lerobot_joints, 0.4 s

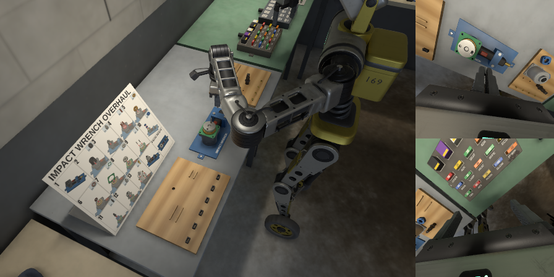R joints 104 93 -101 115 -89 93 -128, 329 -431 189, 0 0 -100, -50 -87 0, 110. L joints 81 56 -79 114 -93 95 -109, 405 229 177, 0 -1 -100, 26 -97 1, 5. Torso joints 482. Base. Camera 131 927 911, 25 -56 -79, -91 -41 0
{"right_j1.pos": 103.9, "right_j2.pos": 93.1, "right_j3.pos": -100.9, "right_j4.pos": 114.9, "right_j5.pos": -89.3, "right_j6.pos": 92.8, "right_j7.pos": -128.0, "right_grip.pos": 100, "left_j1.pos": 80.6, "left_j2.pos": 56.3, "left_j3.pos": -78.6, "left_j4.pos": 113.6, "left_j5.pos": -93.3, "left_j6.pos": 94.9, "left_j7.pos": -108.6, "left_grip.pos": 4, "t1.pos": 481.6, "forward.pos": 0.0, "left.pos": 0.0, "turn_left.pos": 0.0}

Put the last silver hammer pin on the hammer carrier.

{"right_j1.pos": 103.9, "right_j2.pos": 93.0, "right_j3.pos": -100.9, "right_j4.pos": 114.8, "right_j5.pos": -89.4, "right_j6.pos": 92.8, "right_j7.pos": -128.0, "right_grip.pos": 100, "left_j1.pos": 78.2, "left_j2.pos": 65.6, "left_j3.pos": -77.9, "left_j4.pos": 109.7, "left_j5.pos": -94.1, "left_j6.pos": 92.6, "left_j7.pos": -121.7, "left_grip.pos": 0, "t1.pos": 481.5, "forward.pos": -0.2, "left.pos": 0.0, "turn_left.pos": 0.0}
